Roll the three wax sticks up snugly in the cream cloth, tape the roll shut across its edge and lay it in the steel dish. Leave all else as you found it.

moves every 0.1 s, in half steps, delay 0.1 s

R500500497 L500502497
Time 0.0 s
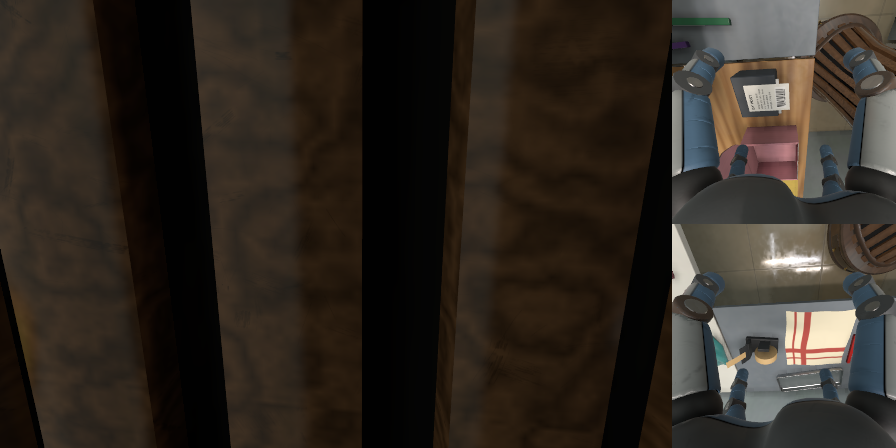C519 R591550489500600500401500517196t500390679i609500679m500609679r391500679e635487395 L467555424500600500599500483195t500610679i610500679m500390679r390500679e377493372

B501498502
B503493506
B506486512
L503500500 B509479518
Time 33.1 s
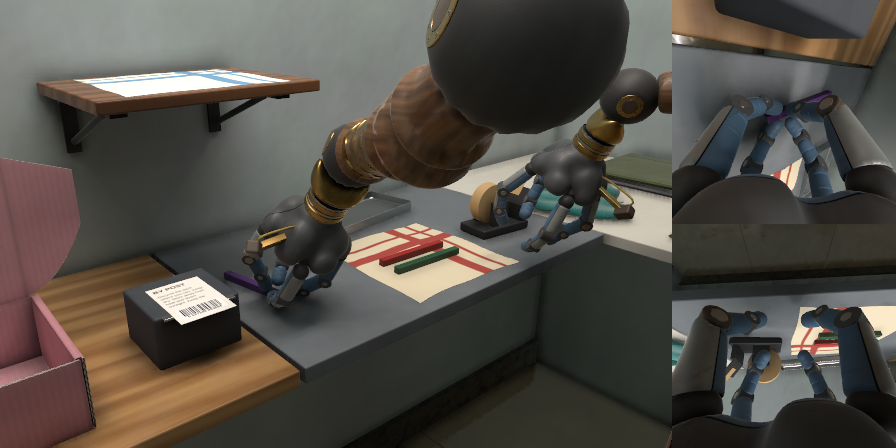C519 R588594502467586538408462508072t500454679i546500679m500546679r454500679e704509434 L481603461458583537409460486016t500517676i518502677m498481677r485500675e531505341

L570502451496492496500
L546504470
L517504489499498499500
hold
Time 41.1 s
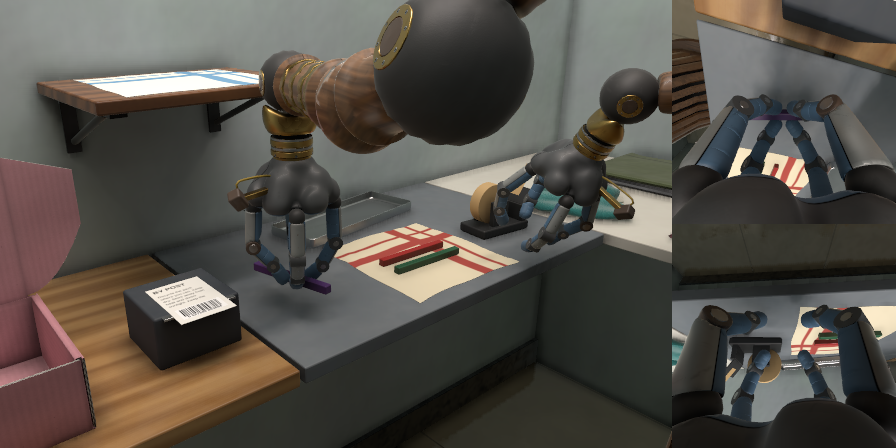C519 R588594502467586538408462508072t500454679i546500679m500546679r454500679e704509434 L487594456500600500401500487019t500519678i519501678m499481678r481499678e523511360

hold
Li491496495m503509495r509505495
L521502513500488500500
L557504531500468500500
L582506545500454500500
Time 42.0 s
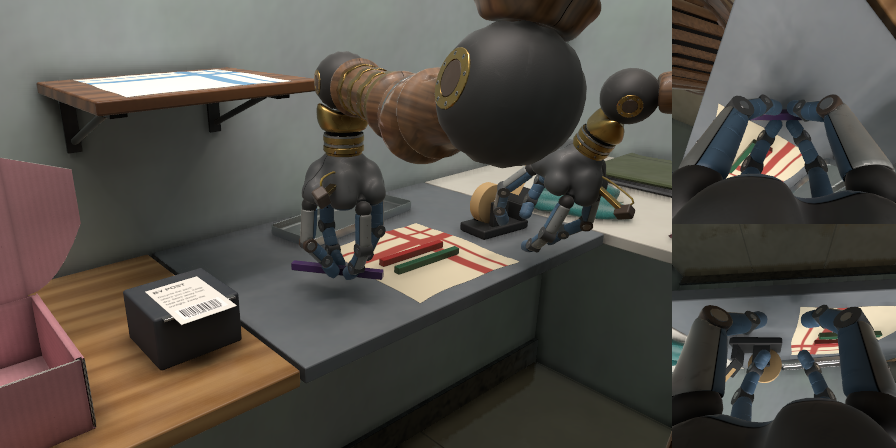C519 R589594502467586538408462508072t500454679i546500679m500546679r454500679e704509434 L508595467499600500414500449019t500520678i519501678m499481678r481499678e537518368

L585508547500450500500e530512535
L588508547501450499500e527510535
L588506547500450497500e529512537
L584506546499450499500i491494495r509507495
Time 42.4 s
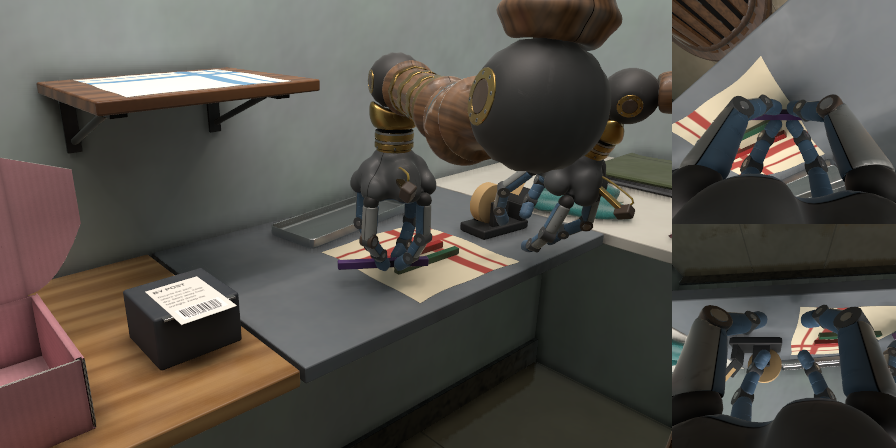C519 R589594502467586538408462508072t500454679i546500679m500546679r454500679e704509434 L529597479500600500444500417019t500520678i519501678m499481678r481499678e546521377

L587506546500450500500
L580510542500454500500
L565518536500462500500
L544524524501474499500
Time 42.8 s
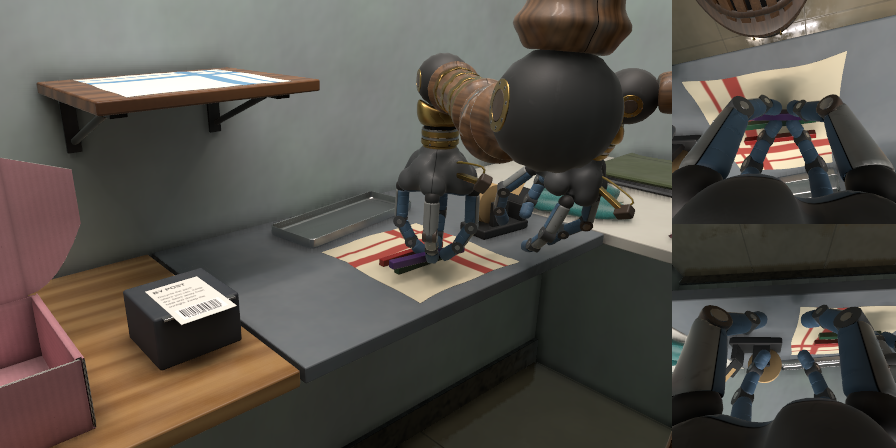C519 R589594502467586538408462508072t500454679i546500679m500546679r454500679e704509434 L548599488499600499478499403019t500520678i519501678m499481678r481499678e553523386

L520528508
L503524500
L499512499m506509495
hold
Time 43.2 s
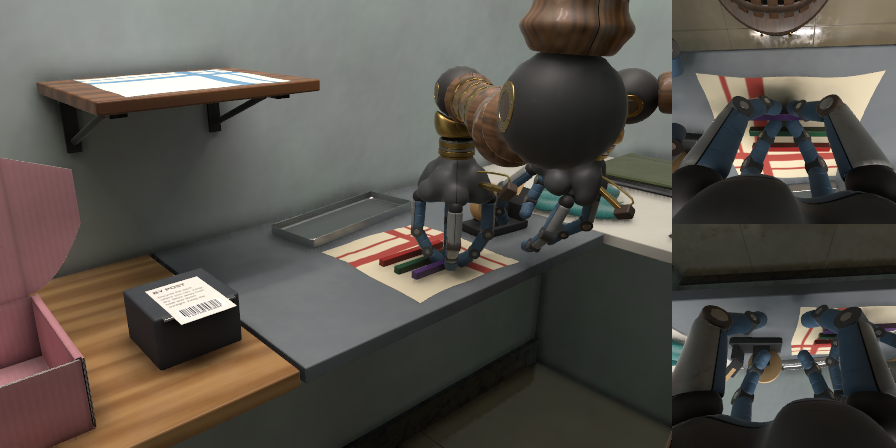C519 R589594502467586538408462508072t500454679i546500679m500546679r454500679e704509434 L552604490500600500486500401019t500520678i519501678m499481678r481499678e554523387

L500502500500500500500
hold
L500500497501500501500t500497499i495497498m503505498r505504498
L500498497504500504500t500501500i499500500m500501500r501500500
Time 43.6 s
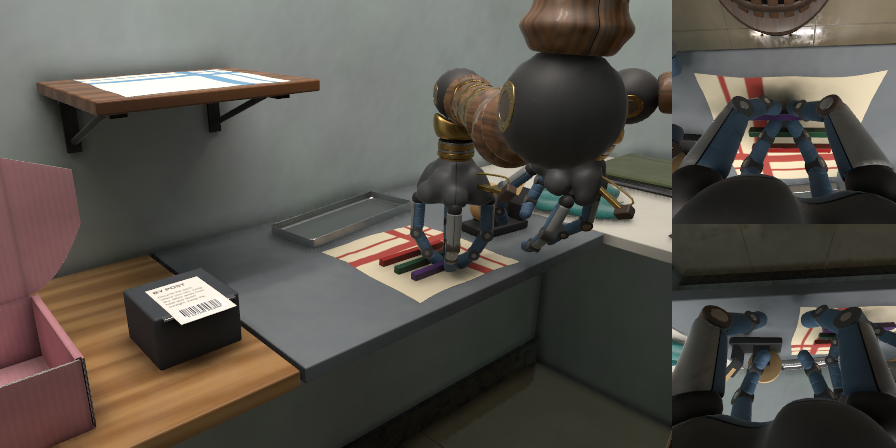C519 R589594502467586538408462508072t500454679i546500679m500546679r454500679e704509434 L552604490500600500485500401019t500520678i519501678m499481678r481499678e554523387

L501498499509500506500i501500500m500499500r499500500
L501496499511500508500t500501500i502500500m500498500r498500500
L501494496518500515500t500502499i503499499m501497499r498501499
L504490493531500525500t500503500i503499500m501497500r497501500
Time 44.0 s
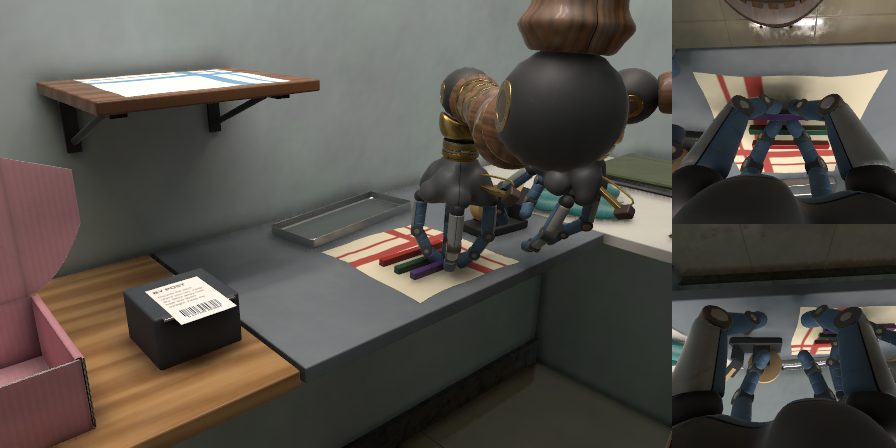C519 R589594502467586538408462508072t500454679i546500679m500546679r454500679e704509434 L551603490496600506486505401022t500521678i520502678m498480678r479498678e552523383

L507490487541500532500t500510500i510499500m501490500r490501500e453478417
L511490483543500534500t500514501i515499501m501485501r485501501e453476423
L507494493534500525500t500518501i519499501m501481501r482501501
L493498513518502513500t500515501i517499501m501483501r483501501
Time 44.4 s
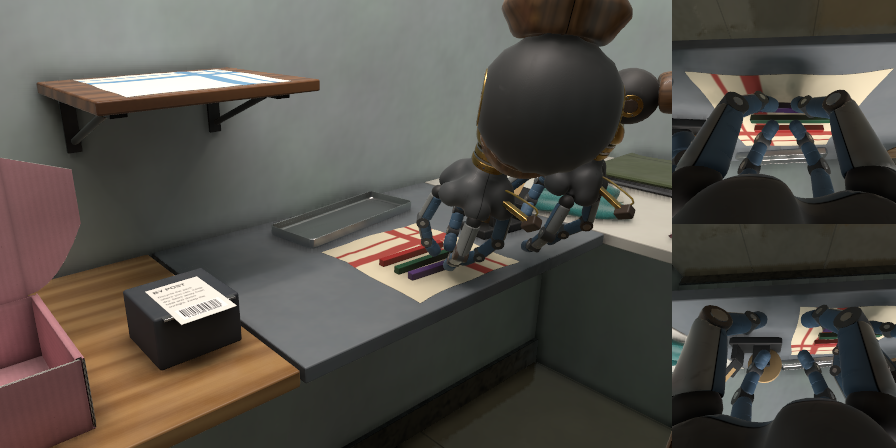C519 R589594502467586538408462508072t500454679i546500679m500546679r454500679e704509434 L552600489473590535481531407045t500533679i531501678m499469678r469500678e542518366

L482502527507502504500t500510500
L476502530i506500500
L478502528
L479502527m500499500
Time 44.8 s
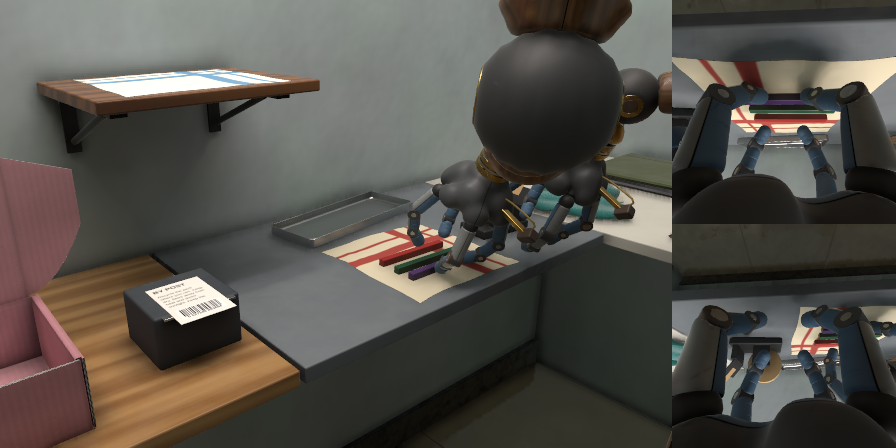C519 R589594502467586538408462508072t500454679i546500679m500546679r454500679e704509434 L549599494470586540480535409071t500545679i544500679m500455679r455500679e543519368

L479502527
L478500528
R500502500 L479500524
L486502517
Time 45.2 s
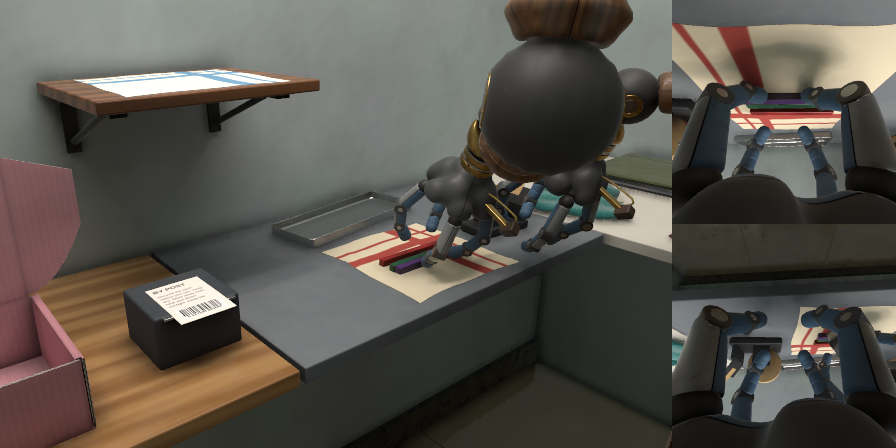C519 R589594502467586538408462508072t500454679i546500679m500546679r454500679e704509434 L544599501470587540480535409072t500546679i545500679m500455679r454500679e546520372

L496494507
L508478491
R482504499 L503478463e477488466
R450508496 L484494431501500499500e461478434
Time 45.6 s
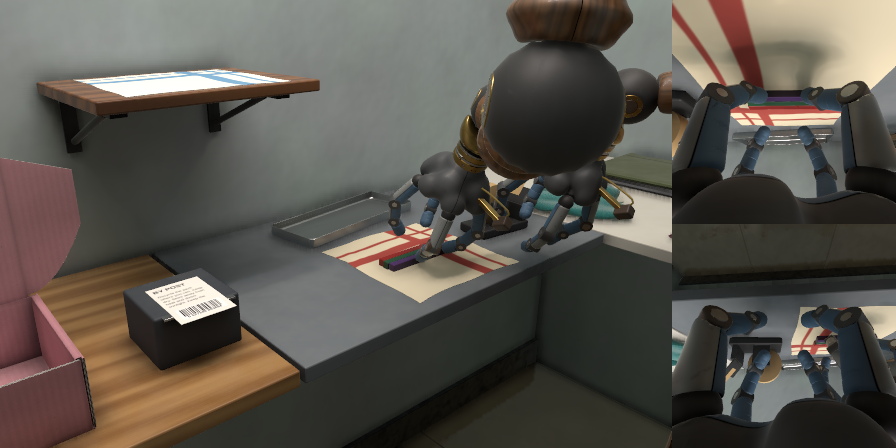C519 R588594502467586538408462508072t500454679i546500679m500546679r454500679e703510435 L543596501470586540480536409072t500546679i545500679m500455679r454500679e544520370

R434516496 L468508410503500497500e458468414
R435524498 L463512404503500497500e460462410
R455522500 L464510406501500496500e463458413
R482510502 L468510410501500496500e468456418
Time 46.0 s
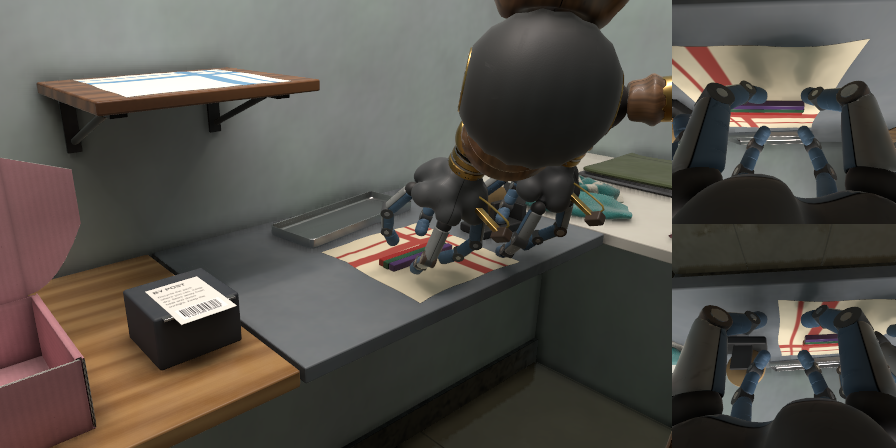C519 R575598502467586538408462508072t500454679i546500679m500546679r454500679e692515440 L536597482472586542480537409072t500546679i545500679m500455679r454500679e535512351

L475508431e478462439
L488506466e490480470
L497502492500500500500
L500502500
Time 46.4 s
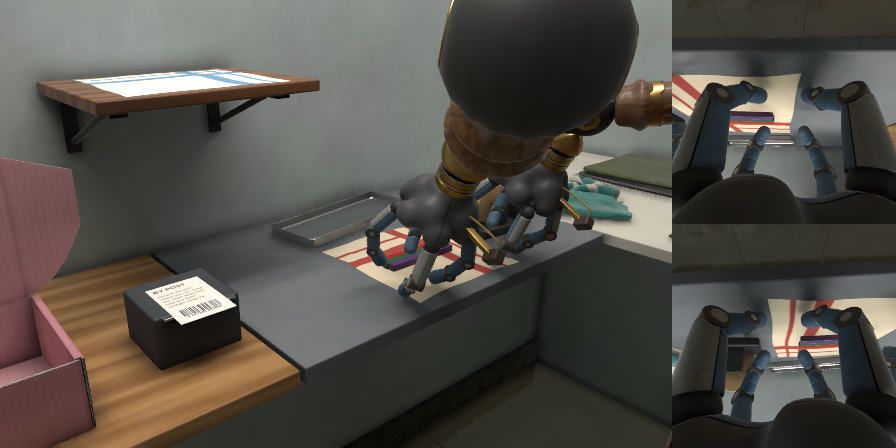C519 R573598502467586538408462508072t500454679i546500679m500546679r454500679e692515440 L531598470473587542481538410072t500546679i545500679m500455679r454500679e532506343

hold
R501502499
hold
R501508499t500506500i495500500m500494500r505500500 L501508499t500495500i495500500m500505500r506500500
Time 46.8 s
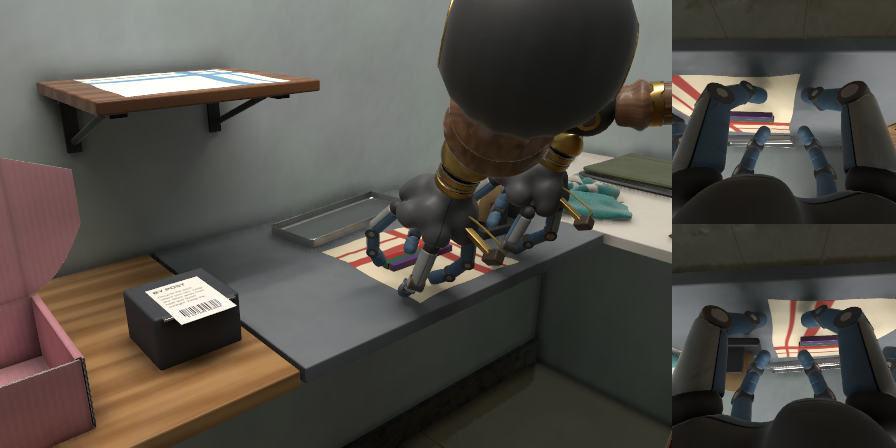C519 R574598502467586538408462508072t500454679i546500679m500546679r454500679e692515440 L531598470473587542481538410072t500546679i545500679m500455679r454500679e532506343

R501520499 L503520497
R501522499t500506500i495500500m500494500r505500500 L504522499t500495500i495500500m500505500
R501512496t500506500i495500500m500494500r505500500 L504512499t500495500i495500500m500505500r506500500
R500508494t500504501i495500500m500494500r505500500 L506508500t500497501i495500500m500505500r506500500
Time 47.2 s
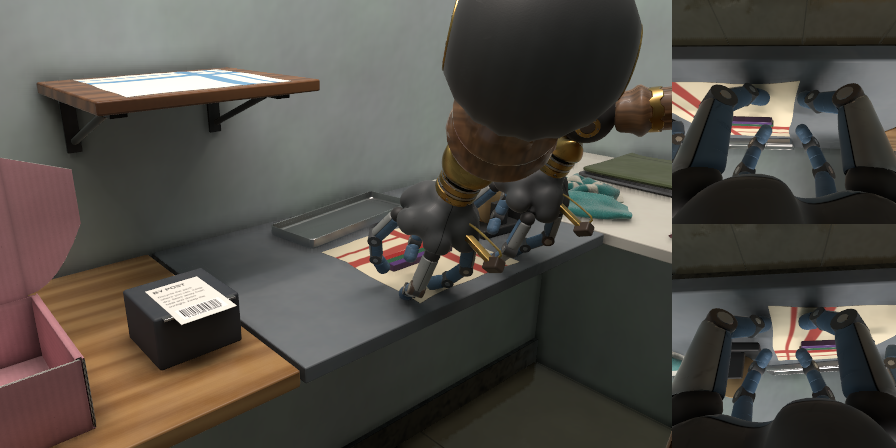C519 R574601502467587538408462508056t500464678i540500679m500539679r460500679e691515440 L532601469473587542481538409058t500538678i540500679m500460679r461500679e532507343

R499508493t500503501i495500500m500494500r505500500 L507508501t500497501i495500500m500505500r506500500
R499508493t500504501i495500500m500494500r505500500 L507508501t500497501i495500500m500506500r506500500
R500506494t500503501i495500500m500494500r505500500 L508506500t500498501i495500500m500505500r506500500
R500506494t500503501i495500500m500494500r505500500 L508506500t500498501i495500500m500506500r506500500
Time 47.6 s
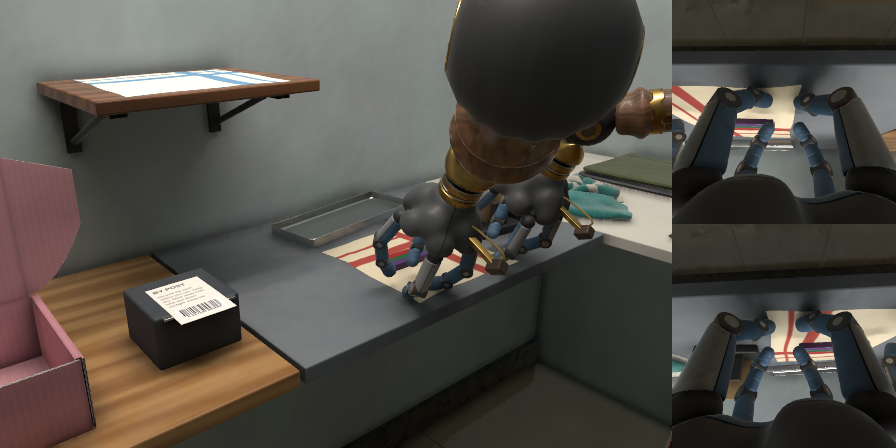C519 R573601500467587538408462508043t500471678i535500679m500533679r465500679e691515440 L533601469473587542481538409047t500531678i535500679m500465679r467500679e533507344

R500506494t500504501i495500500m500494500r506500500 L507506501t500498501i495500500m500506500r506500500
R500506494t500504501i495500500m500494500r506500500 L506506500t500498502i495500500m500506500r506500500
R500506494t500504501i495500500m500494500r506500500 L506506500t500498502i495500500m500506500r506500500
R500506494t500505500i495500500m500493499r506500500 L507506499t500497501i495500500m500506500r506500500
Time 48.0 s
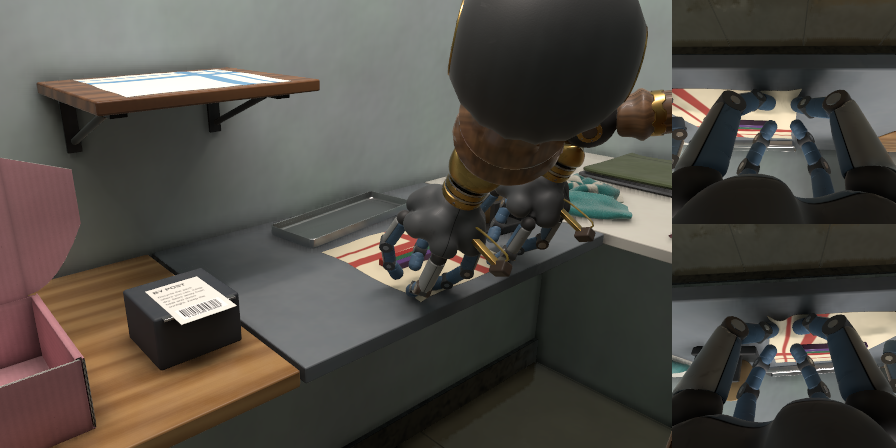C519 R573602499467586538408462508029t500478679i529500679m500526680r472500679e691515440 L534602469473587542481538409033t500525678i529500679m500473679r474500680e533507344

R500506494t500505500i495500500m500493499r506500500 L508506500t500497501i495500500m500506500r506500500
R501506496t500505500i495500500m500494499r506500499 L506506500t500496501i495500500m500506500r507500500
R501506496t500504500i495499500m500495500r506500499 L506506500t500497501i495500500m500506499r507500499
R500506494t500504500i495499500m500495500r506500499 L507506499t500496501i494500500m500506499r507500499
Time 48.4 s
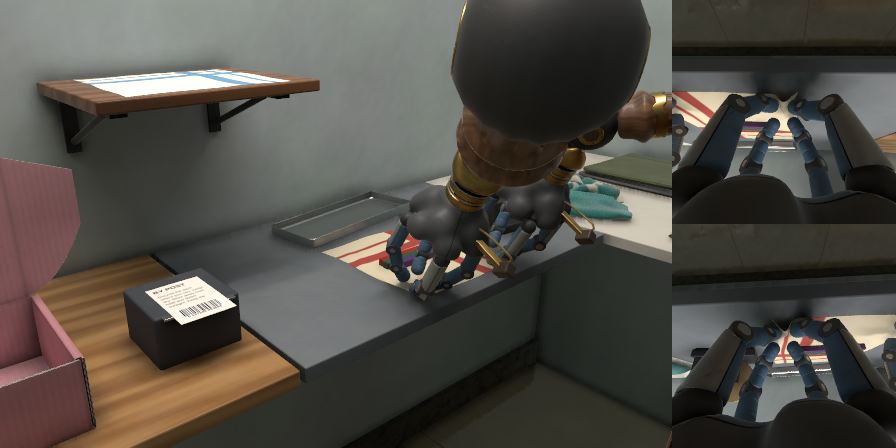C519 R573603498467586538408462508016t500483679i523501679m500519679r478500679e692515440 L535602469473587542481538409022t500520678i524500679m500478680r480500680e534507344

R500506494t500504500i495499500m500495500r505500500 L507506499t500496500i495500499m500506499r507500499
R500504494t500504500i496499500m500495499r504500500 L506506500t500496501i495500500m500505500
R500504494t500504501i496499501m500495500r504500501 L506506500t500496501i495500500m500505500r505500500
R499504496t500504500i496499500m500495500r505500500 L507506499t500496501i495500500m500505500r505500500
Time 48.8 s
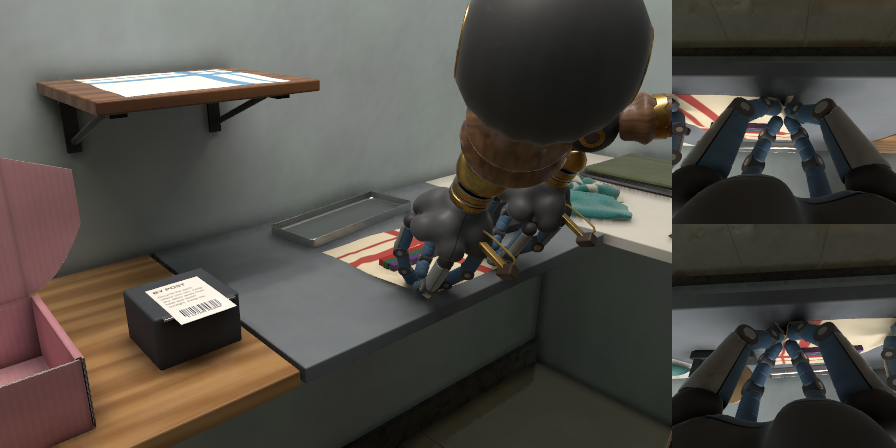C519 R573603497467586538408462508006t500489678i517501678m500514679r483500679e692515439 L536603469473587542481538410010t500514678i517500679m500485679r487500679e534508344

R500504497t500504500i496499500m500495500r505500500 L507506499t500496500i495500500m500505500r506500500
R500506494t500505500i495499500m500494500r506500500 L506506500t500495500i494501500m500506500r508500501
R500508494t500506500i499498500m500493501r507500499 L506508500t500495500i494501499m500507499r509501500
R500508494t500501499m500492500r508500498 L507508499t500494499i498501499m499509500r510501498
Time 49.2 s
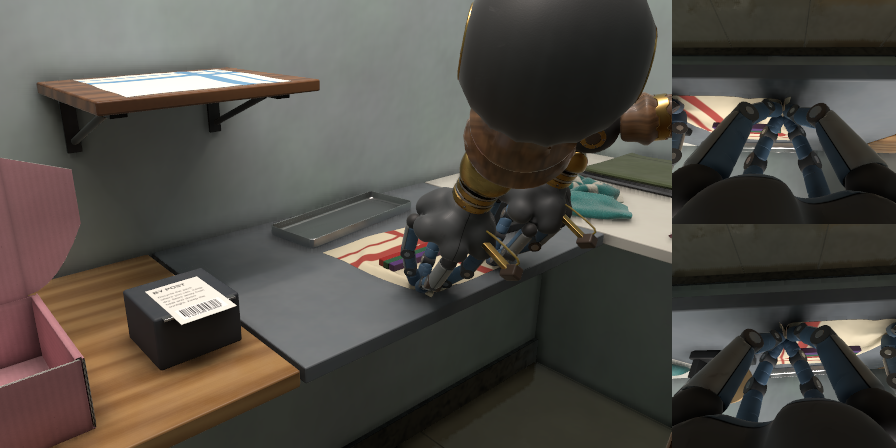C519 R573603496467586538408461508000t500492680i515503680m500511681r486501681e692515439 L537603469473586542481538410004t500510680i514498680m501487681r489499683e535508344

R499510493m499491499r511499500 L507510499t500492500m499511499
R499506496r511499499 L506506500t500495498i494502497r509501496
R499496496t500502499i497497499r512499497 L506496503t500488493i481503491m499522488r523502489
R494480506497500497500t500511495i486497493m499482490r520500486 L497480509497500497500t500480485i468503481m499535478r537503478
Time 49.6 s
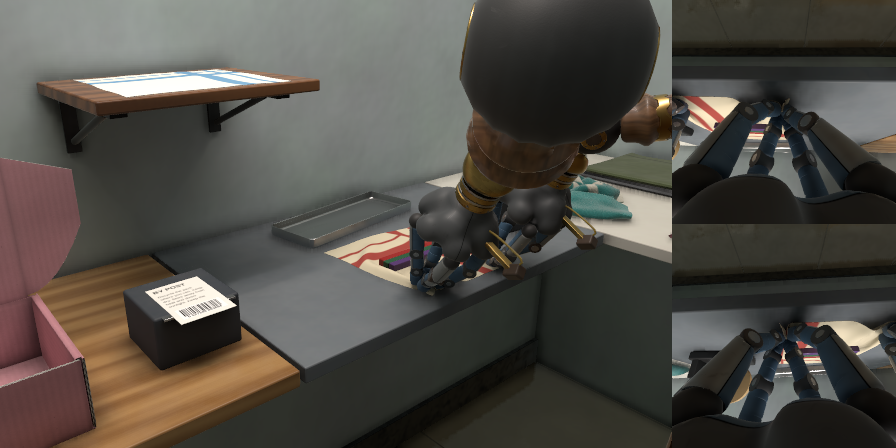C519 R573603495467586538408461508000t500491680i516502680m501508683r488500685e692515439 L538603469473587542481538409000t500508682i515498681m502489684r489498684e535508344

R490460521493498493500t500519489i475499484m498471481r530500477 L482460516491500494500t500476484i466502478m498536476r540502475e480502511
R492460523491496492500t500520488i473498483m498470480r532500476 L480462514490500493500t500481489i474501485m497527484r531501483
R496482513t500517489i477498485m498473483r528500480 L490482507t500480488i472501484m497528483r531501482
R499498504499500499500t500515491i479497487m498475485r526500483 L497496503499500499500t500482489i474501485m497526484r529501484
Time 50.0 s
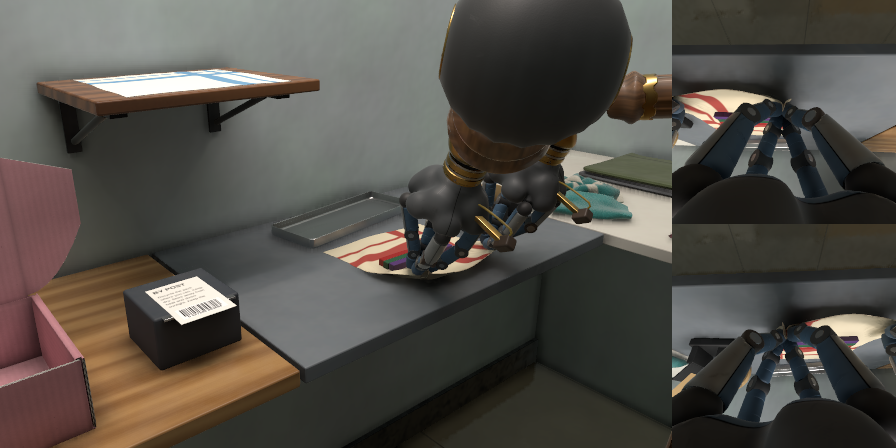C519 R571596498470589534406466508000t500492679i515503679m502506682r489500682e690516441 L535596471476590538483534408000t500509681i514499681m503492683r492499683e532508346

Rt500512493i483497491m498480489r521500487 Lt500485491i479501488m497522488r524502487
hold
hold
hold
hold
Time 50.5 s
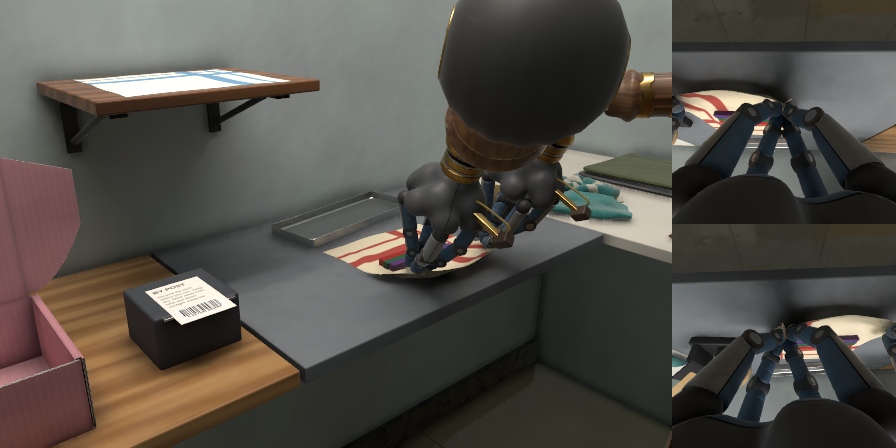C519 R571596498471590533406466508000t500492679i515503680m502506682r488501682e689517441 L535595471477590537483534408000t500509681i514499681m503491683r491499683e532508346

R486482520490498490500 L485482518489500492500
R471464538480494480500 L468464541474500483500
R459466550476492476500t500515492i480497488m498477486r525499484 L461466554470502479500t500482490i475501486m497525485r528501485
R458476554476492473500t500518489i475497484m498472482r530500480 L459476555469502478500t500479487i471501482m497530481r533501481
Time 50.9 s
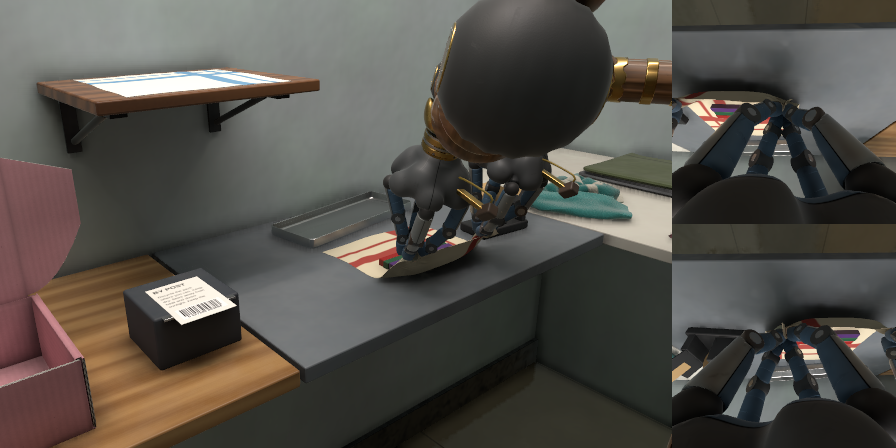C519 R566590505480596522403478508000t500492680i515503680m502506682r488500682e677521450 L530590478486596524485521404000t500509681i514499681m503492683r491499683e534514358

R462486547477492475500t500520487i472497482m498468479r533500477 L465486550472500480500t500477485i468501479m497533478r537501477e531540617
R469498540479494479500t500522485i469497479m498465476r536499474 L472498543474500483500t500475483i465501476m497536475r540501474e531530612
R472504537480494480500t500520487i472497482m498468479r532499477 L472506537477500486500t500473482i462501473m497539472r543501471
R473508533483494483500t500522486i470497479m498465476r535499474 L475508534479500487500
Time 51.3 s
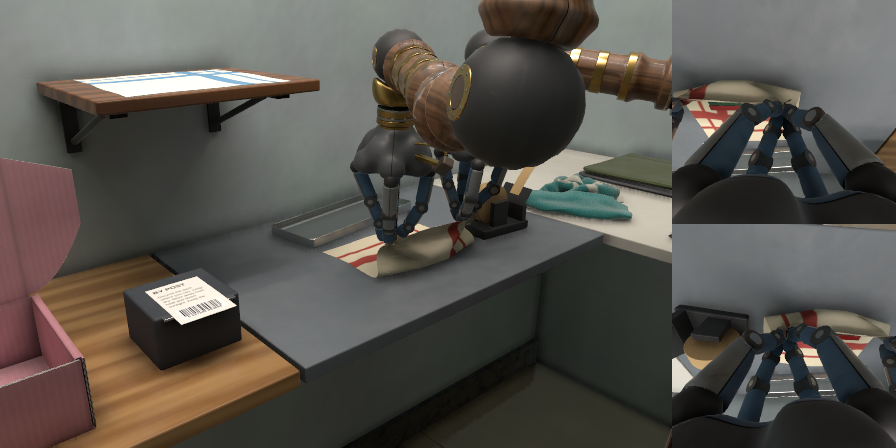C519 R559589514496600505400496505000t500493679i515503679m502506682r489501682e656524465 L523589487500600504486504401000t500509681i514499681m503492683r492499683e544521383

R478512528484494485500t500524484i467497477m498462473r538499472 L480514528480500489500
R482516524486496486500t500518488i474497483m498470480r531499479 L485518524484500490500
R482516521487496487500t500519487i473497482m498468479r532499477 L485520521484500490500
R482520521486496486500t500518489i475497484m498471481r529499480 L482522521483500492500
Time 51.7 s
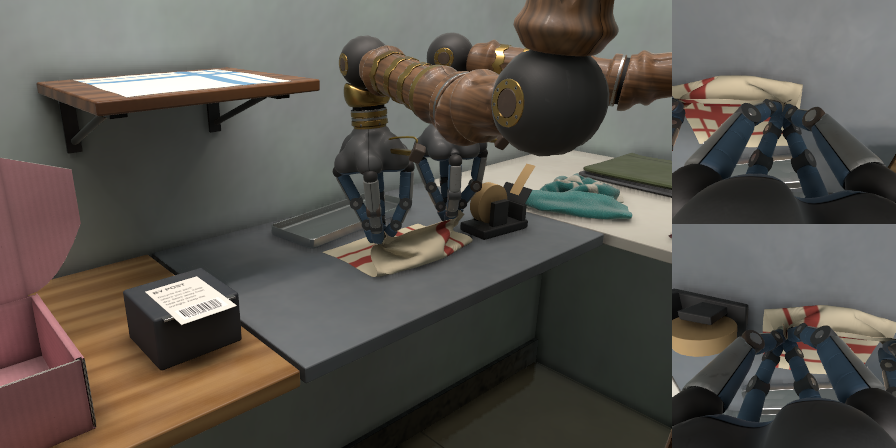C519 R555593519507600493400507501000t500492679i515503679m502506682r489501682e643522476 L519592493510599490485492401000t500509681i514499681m503492683r492499683e560523407

R483524523486496486500t500515491i479497487m498475485r526499483 L482526524480500492500
R482526521486494486500t500513493i482497490m498479488r523499486 L480530526480500492500
R482526521489496489500t500514492i481497489m499478487r524499485 L479528527484500493500
R482524521494498494500i480497488m498477486r525499484 L476524524491502497500
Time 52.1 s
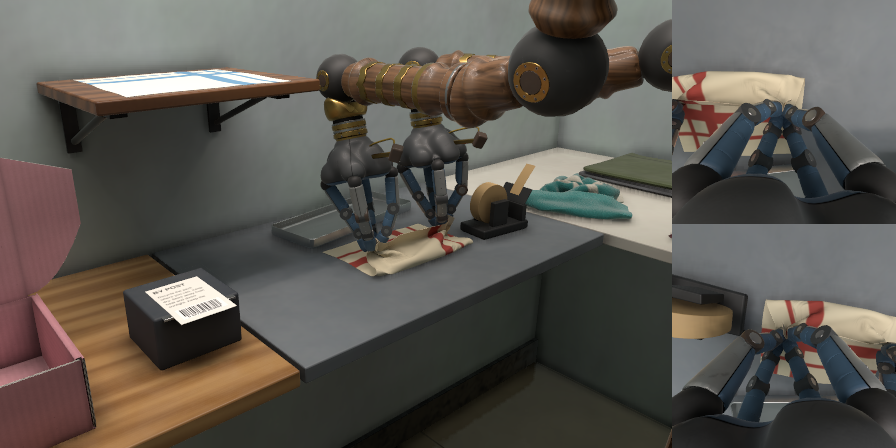C519 R552597524517597484401516496000t500492679i515503679m502507682r488501682e633519485 L517598497518596478484481403000t500509681i514499681m503492683r492499683e567518428

R486518517t500516490i477497486m498473483r528499482 L480518517
R493508507500500500500t500519488i474497483m498470480r531499478 L492508509
R500502500t500518489i475497484m498471481r530499480 L497502500500500503500t500475484i465501476m497537475r540501474
Rt500512493i483497491m498480489r521499487 Lt500481489i473501484m497528483r531501482
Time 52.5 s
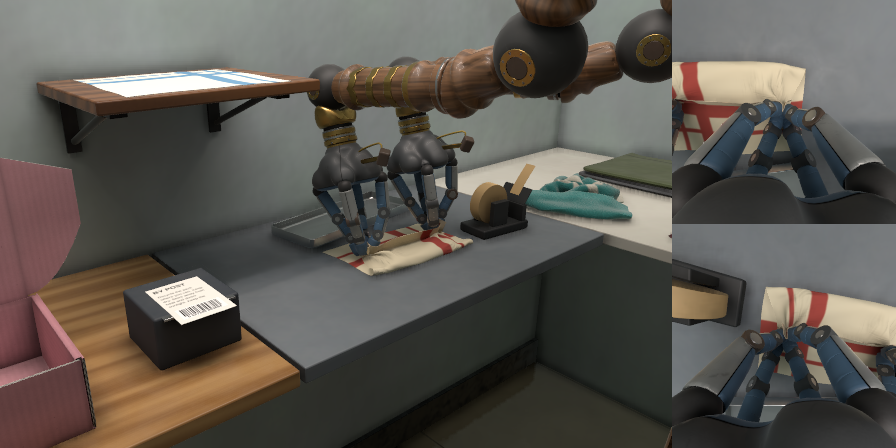C519 R549600527519596482402518495000t500493679i515503679m502506682r489501682e626516490 L514600501519595475483478404000t500509681i514499681m503492683r492499683e565514439

Lt500485491i479501488m497521488r524501487
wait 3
Ri483497490
hold
hold
R503496497t500509495i486497492m498484491r518499489 L501498496t500488493i482501490m497518490r521501489
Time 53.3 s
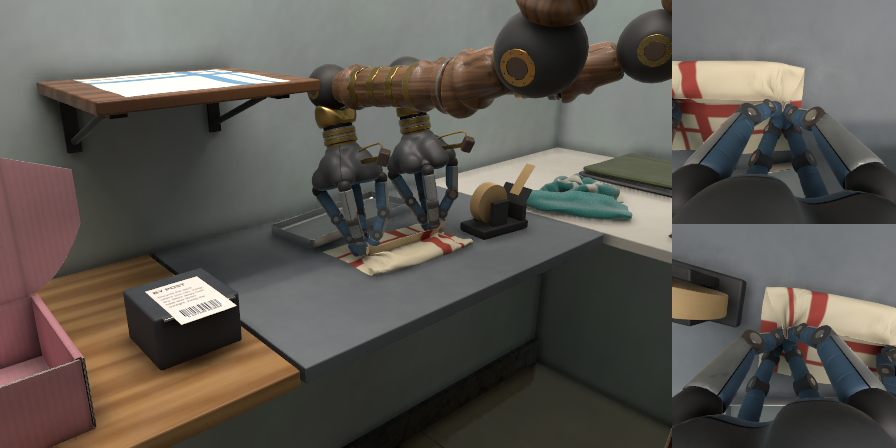C519 R550600527519597482402518495000t500492679i515503680m502506682r488501682e627516490 L513600501519595475483478404000t500509681i514499681m503492683r491499683e565514439

R506492497t500492500i502497497m498503498r499499495 L503494494501500501500t500505498i500501495m497498496r501501497
R504490499499500501500t500471500i525497501m498529499r479499499 L501490496503500500500t500527499i522500498m497473498r473501500
R501488504t500466501i529498500m499536499r468500498 L500486497503500500500t500532499i529500498m498466498r466501496
R500486517497500503500t500474500i527499501r471500500 L492484503506500500500i528500500m498469500r469500498
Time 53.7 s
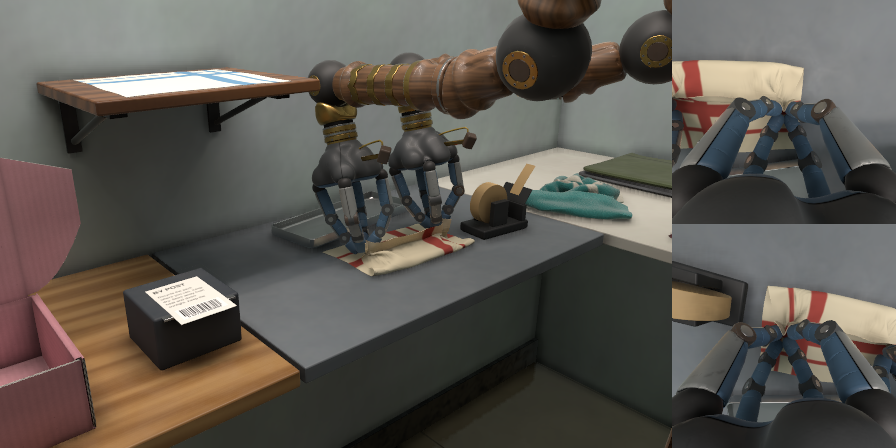C519 R550598527518597482402518495035t500469680i531500679m500524681r474500680e627517490 L513598500518596477483480404035t500530680i528500678m500475680r475500682e566515437

R500488528496500504500t500485499m500522498r480500499 L480488509507500499500t500516499i518500501m500479499r479500497
R497506540 L469506514507500499500
R496522544499500501500i502500500 L466524517
R497520528 L477522511i501500500
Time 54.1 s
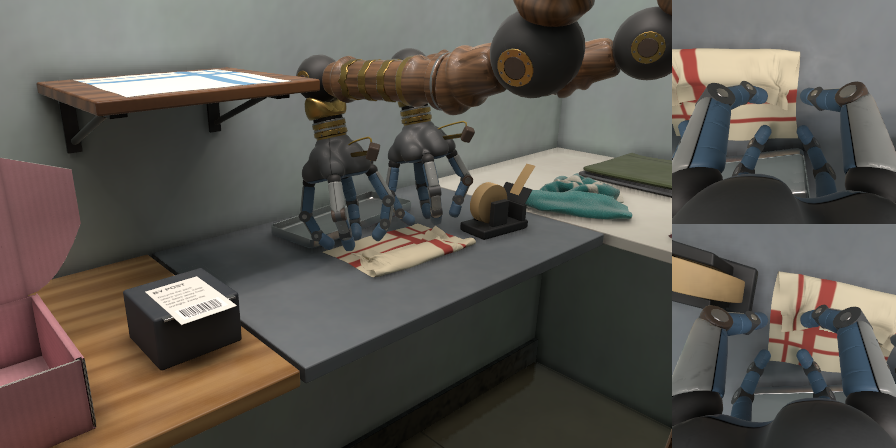C519 R550598534516597479401515495070t500455679i546500679m500544679r455500679e626516493 L508598503519596481483484403070t500545679i545500679m500456679r456500679e564514439

R500508511 L492508506501500501500
R503502500
hold
hold
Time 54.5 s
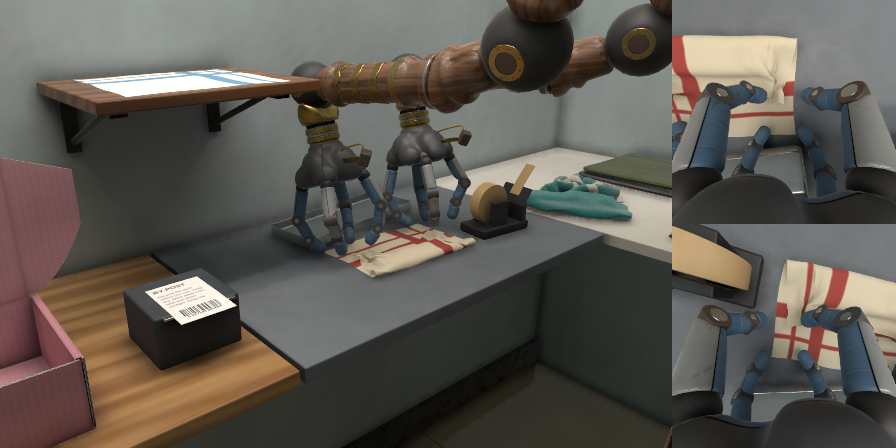C519 R549600537516597479401515495072t500454679i546500679m500546679r454500679e624514495 L506600505519596481483484403072t500546679i546500679m500454679r454500679e562513443

hold
R504514499t500503500i497500500m500498500r503500500 L499512499t500497500i497500500m500503500r504500500
R506522497t500505500i495500500m500496500r505500500 L499522499t500495500i495500500m500506500r506500500
R503516497t500505500i495500500 L501516501t500495500i495500500
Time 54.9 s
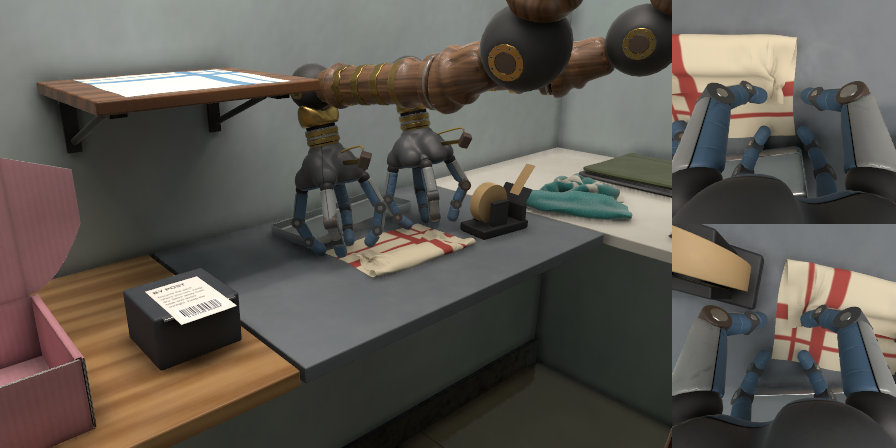C519 R550602536516596479401515495070t500456679i545500679m500545679r455500679e624514495 L506602504519596481483484403070t500545679i545500679m500456679r456500679e562513443

R497508497t500505500i495500500m500496500r503501501 L504508504t500495500i495500500m500506500r504500501
R496506496t500505500i495500500m500496500r503501501 L504508504t500495500i495500500m500506500r503499501
R494506497t500505500i495500500m500496500r502502501 L501506504t500495500i495500500m500505500r503498501
R496506499t500505500i495500500m500496500r503502501 L503506503t500495500i495500500m500505500r503498501
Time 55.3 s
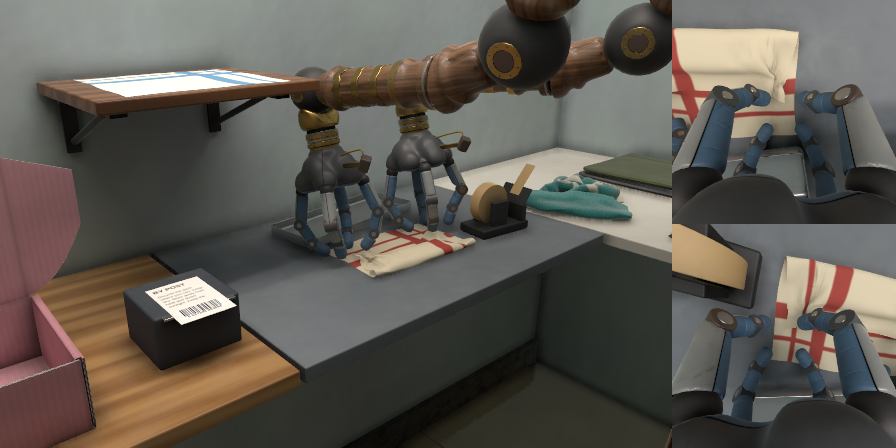C519 R549603537516597480401515495058t500462679i539500679m500540679r463498678e624514495 L506603506518597481483484403055t500538679i539500679m500463679r465502678e561512444

R496506499t500505500i495500500m500496500r502502501 L504506504t500495500i494500500m499505500r503498501
R494506497t500505500i495500500m499496501r502502502 L504506504t500495500i495500500m500505500r503498501
Rt500505500i494500500m499496501r502502502 L503506503t500495500i494500500m500505500r503498501
R497506497t500505500i494500500m499497501r502502502 L501506504t500495500i494500500m500504500r503498501
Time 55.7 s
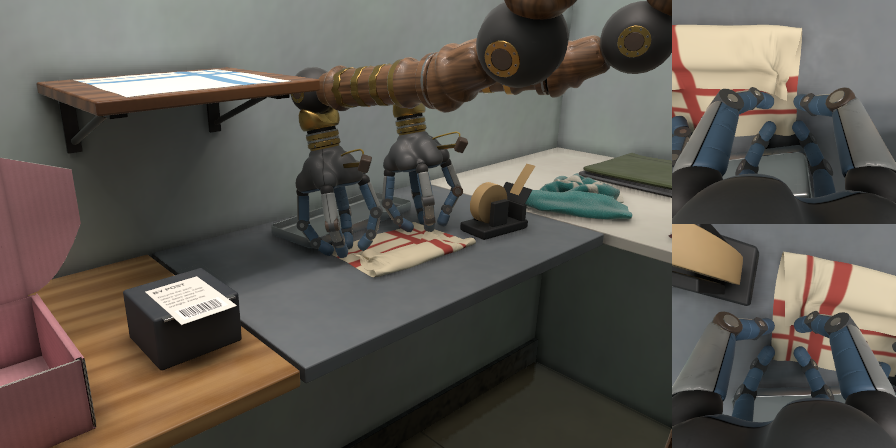C519 R548603537516597480401515495047t500468679i533500679m501534678r468498678e622513496 L506603507518597481483484403043t500532679i533500679m500469679r470502678e561512445

R496506496t500505500i494500500m499496500r503502501 L501506504t500495500i494500500m500504500r503498501
R494506497t500505500i494500500m499495500r503502501 L503506503t500495500i494500500m499504501r503498501
R496506499t500505500i494500500m499496500r503502501 L503504503t500495500i494500500m499504501r502498501
R496506499t500505500i494500500m499496501r503502501 L501504504t500495500i494500500m499504501r503498501
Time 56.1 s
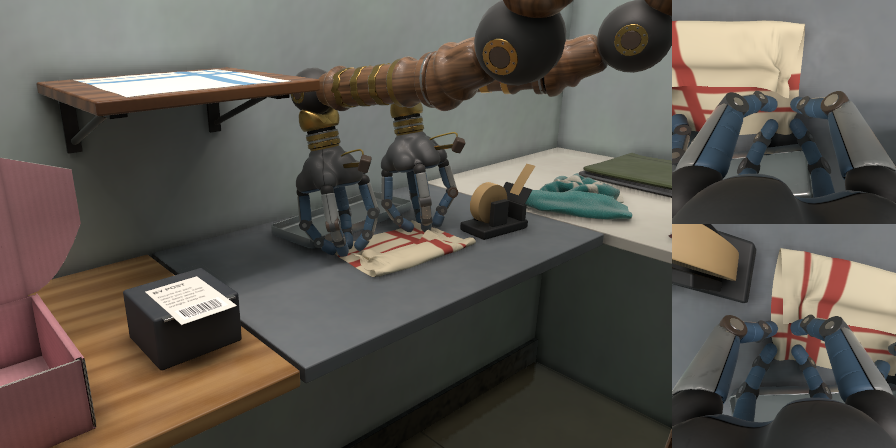C519 R546603537516597480401515495035t500475679i526500679m501529678r474498678e621513497 L506603508519597481483485403031t500526679i526500679m501475678r476502678e561511446

R496506496t500505500i494500500m499496501r503502501 L501506504t500495500i494500499m499504500r503499501
R496506496t500505500i494500499m499497501r503502501 L503506503t500495500i494500499m499505500r503499501
R496506496t500505500i494500499m499496500r503501501 L503506503t500495500i494500500m499504501r503499501
R496506496t500505500i494500500m499496501r503501501 L503506503t500495500i495500500m499504501r503499501
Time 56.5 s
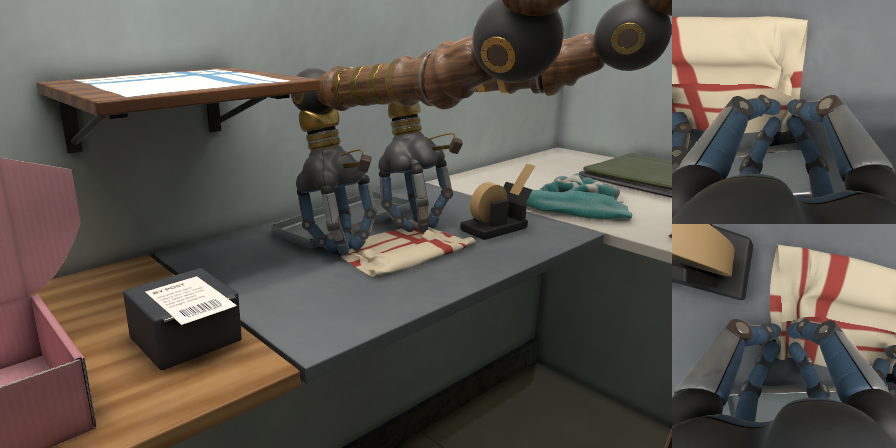C519 R545603537516597480401515495021t500481679i519500679m500522678r480499678e620512497 L506604510519596482483485403017t500519679i518500679m501482678r482501678e560510447

R496506499t500505500i495500500m500497501r503501501 L503506503t500495500i495500500m499504501r503499501
R496506499t500505500i495500500m500497501r503501501 L503506503t500494500i494500500m499504501r503499501
R496506496t500505500i494500500m499496501r503501501 L503506503t500494500i494500500m499504501r503498501
R496506496t500506500i494500500m499497501r503501501 L503506503t500494500i494500500m499504501r504498501
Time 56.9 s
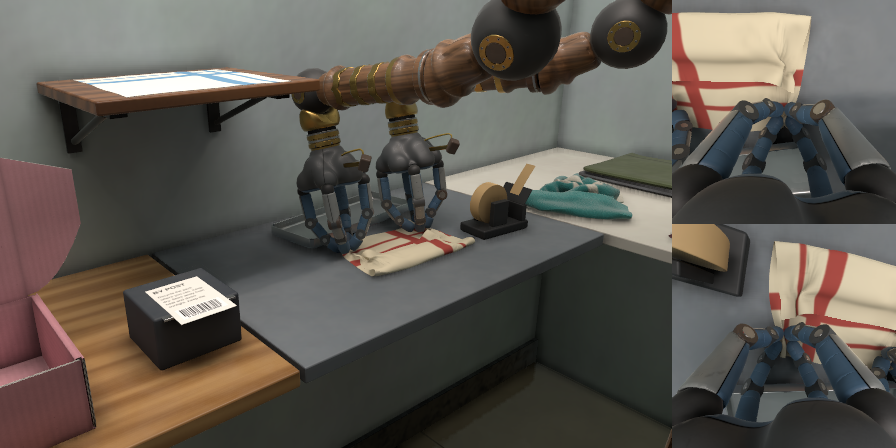C519 R544604537516597480401515495011t500487679i514500679m501517678r485499678e619512498 L506604511519596481483485403006t500513679i514500680m501487679r486502678e560510448

R497506497t500506500i494500500m499497501r503501501 L503506503t500494499i493500499m499505500r504498500
R497506497t500507499i492500501m499496501r503501501 L503508506t500492498i491500500m499506500r505498500
R496506496t500509499i490500499m499496500r504501500 L504508504t500491499i490499499m499506501r501497499
R496498496t500509499i490500498m499495500r505502500 L506498503t500490499i489499498m499501499
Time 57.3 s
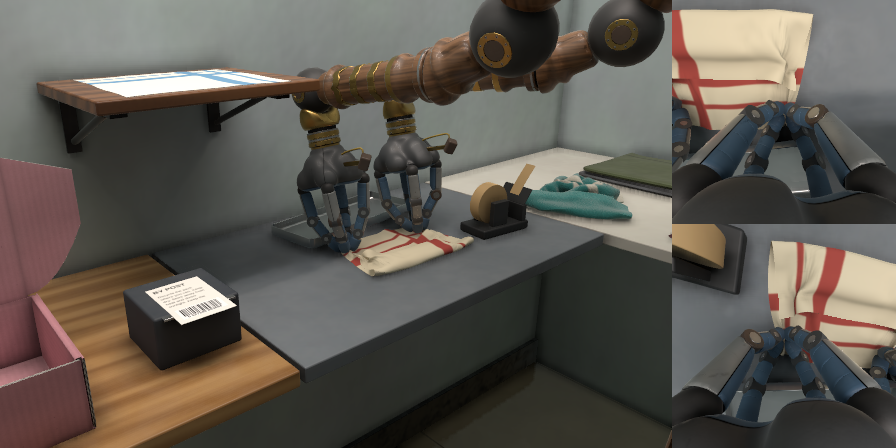C519 R543604537516597480401515495004t500490681i511500683m501513679r488498679e618511498 L506603512519596481483484403001t500512682i513501683m501491680r488504680e560509449

R501488493m499494500r506502500 L506486497t500487495i484498493m499510495r510496495
R513468487503502503500m500492499r508501500 L508468483506498503500t500481487i470499484m500525486r525497486e527518470
R523454483506502506500m500489499r511500499 L513454473509498506500t500478485i464501480m500532483r530499483
R520468486506502506500t500509496m500491496 L511466477504500504500t500478484i462501477m500535480r532499480
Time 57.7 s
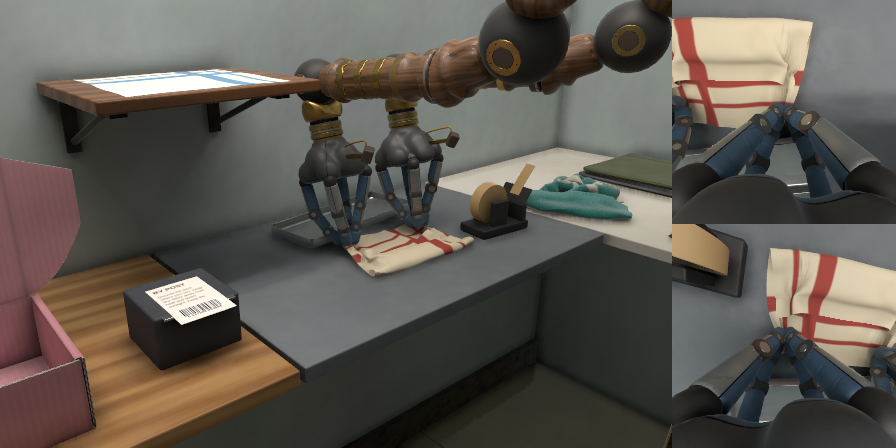C519 R545597535514597482401513496004t500490684i511501684m500514683r488500684e624515494 L508597509517597485484487402000t500508681i511500684m500491682r487503681e564513443

Rt500518491i477499488m500479487r520500487 L504488490t500475483i458500474m500537476r534497477
Rt500527485i464499479m499467476r532500476 Lt500476484i461500476m500535478r533497478
Rt500533481i456499471m499460470r539500468 Lt500482489i471499484m500525485r525496485
R501500499t500532481r539501470 Lt500484491i475499487m500521488r521496488
